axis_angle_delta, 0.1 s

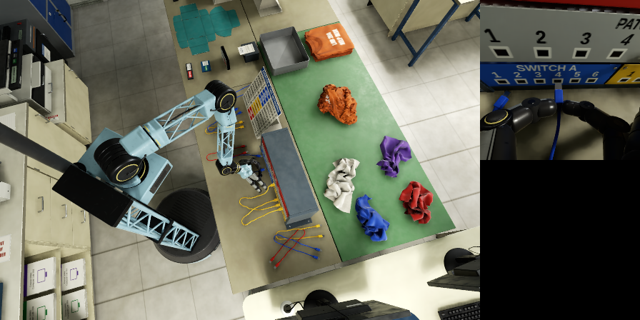R 491 -413 48, 47 -61 -64, -78 -62 3, 6, tips 0 -17 158, 30 129 152, 0 13 160, -30 126 155. Camera -26 -639 1659, 30 22 -93, 48 -88 -5

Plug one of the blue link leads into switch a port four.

position: 0.2 -0.1 -0.1; rotation: 0.31 -0.80 0.52 1.6; gripper: 0.0; thumb: 0.0 0.8 -0.5; index: 0.0 -0.3 0.3; middle: 0.0 -1.2 -0.7; ring: 0.0 0.0 0.0
